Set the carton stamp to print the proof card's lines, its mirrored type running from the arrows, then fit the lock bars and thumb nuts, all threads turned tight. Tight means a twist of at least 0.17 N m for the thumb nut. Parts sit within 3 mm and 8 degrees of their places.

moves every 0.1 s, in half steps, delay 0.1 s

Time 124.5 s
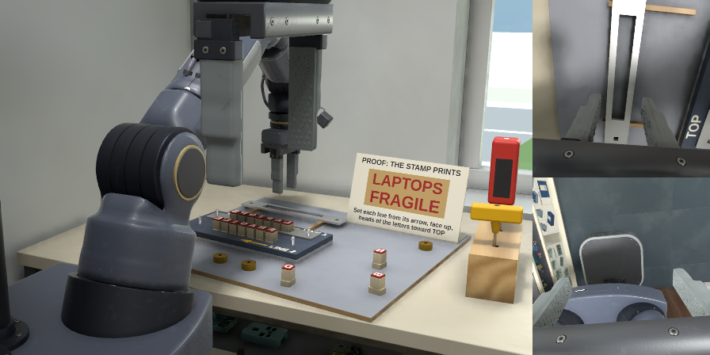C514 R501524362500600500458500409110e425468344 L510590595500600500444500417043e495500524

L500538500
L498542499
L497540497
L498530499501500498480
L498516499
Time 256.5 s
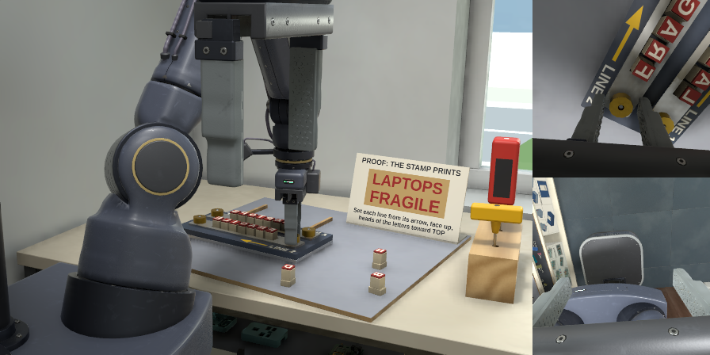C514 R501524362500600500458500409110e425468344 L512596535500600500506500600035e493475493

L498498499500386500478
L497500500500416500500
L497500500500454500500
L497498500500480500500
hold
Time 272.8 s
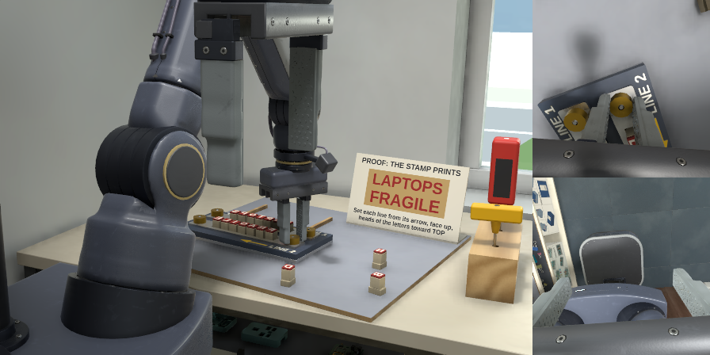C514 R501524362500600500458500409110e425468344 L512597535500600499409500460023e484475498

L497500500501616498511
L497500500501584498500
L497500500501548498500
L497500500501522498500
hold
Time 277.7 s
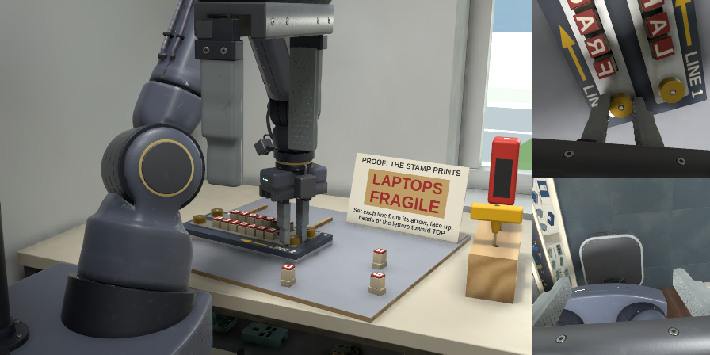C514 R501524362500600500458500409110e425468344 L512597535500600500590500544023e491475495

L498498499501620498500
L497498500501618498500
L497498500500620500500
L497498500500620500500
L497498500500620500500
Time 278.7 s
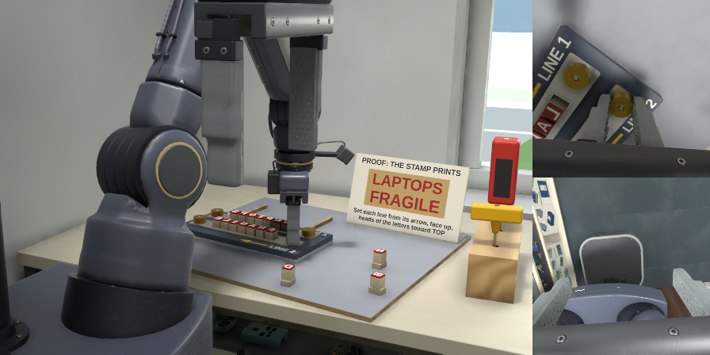C514 R501524362500600500458500409110e425468344 L512597535500600500487500401023e486475497

L497498500500546500500
L497498500501542498500
L497498500501542498500
L498498499500540500500
L498498499500532500500
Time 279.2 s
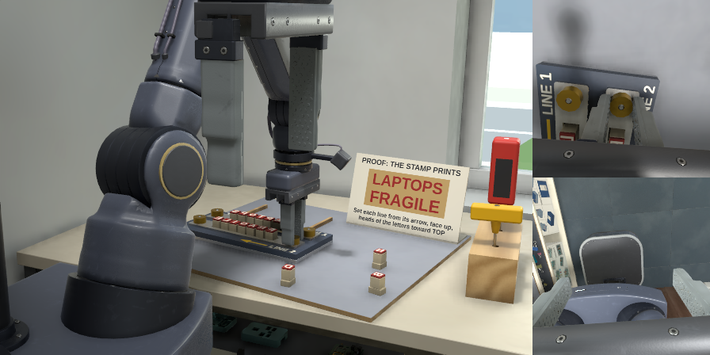C514 R501524362500600500458500409110e425468344 L512597535500600500445500416023e486475498

L498498499500522500500
L498498499500496500500
hold
hold
hold
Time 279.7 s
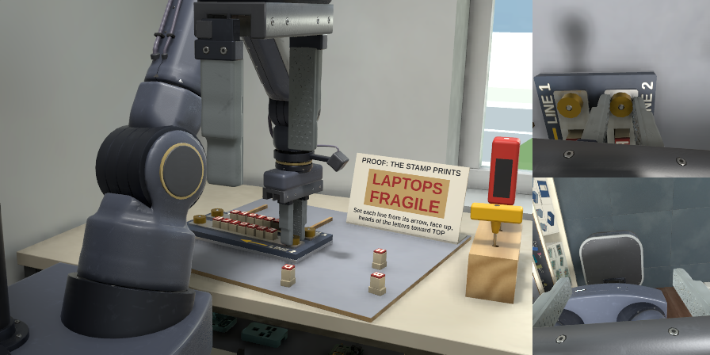C514 R501524362500600500458500409110e425468344 L512597535500600499436500423023e486475498

hold
L497498500500498500512
hold
hold
hold
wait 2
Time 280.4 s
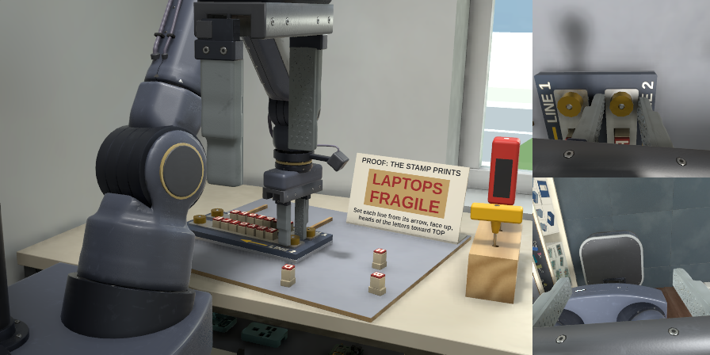C514 R501524362500600500458500409110e425468344 L512597535500600499437500422035e486475498

L498496499
L498486499
L498472499
L498448499
L495426496500500500525
L489410488
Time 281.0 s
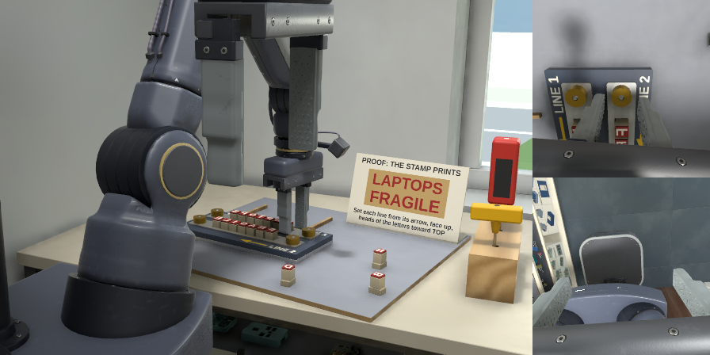C514 R501524362500600500458500409110e425468344 L512590535500600500437500422035e483472495

L482410475
L474422463
L468440455
L474462463
L482478475
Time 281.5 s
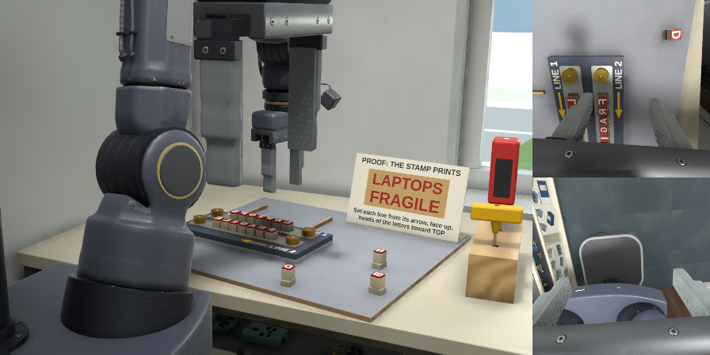C514 R501524362500600500458500409110e425468344 L506570527500600500437500422060e467465480

L492490488
hold
hold
hold
hold
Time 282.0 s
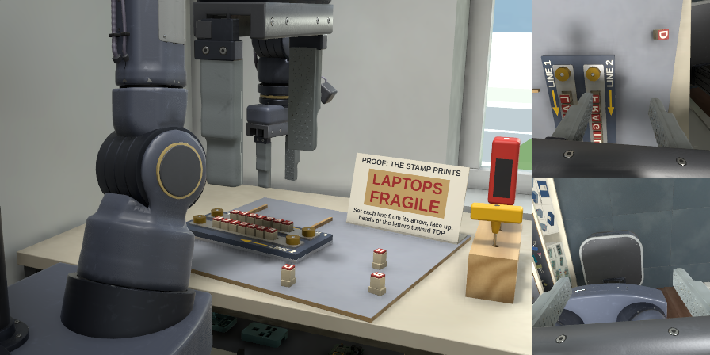C514 R501524362500600500458500409110e425468344 L505568525500600499437500422060e463465476

hold
hold
hold
hold
hold
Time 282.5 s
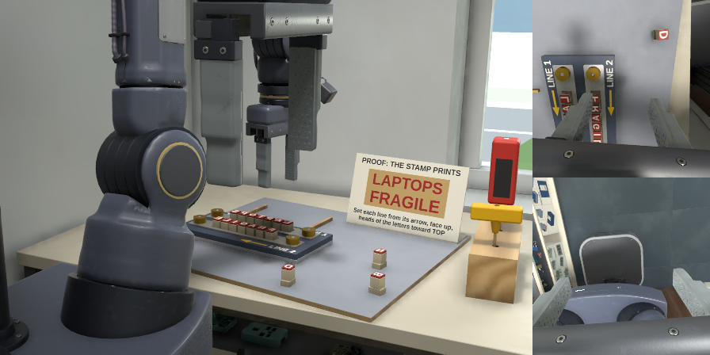C514 R501524362500600500458500409110e425468344 L505568525500600499437499422060e463465476

hold
hold
hold
hold
hold
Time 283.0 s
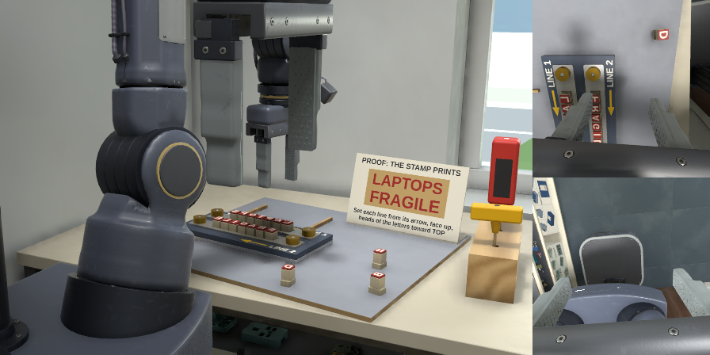C514 R501524362500600500458500409110e425468344 L505568525500600499437499422060e463465476

done
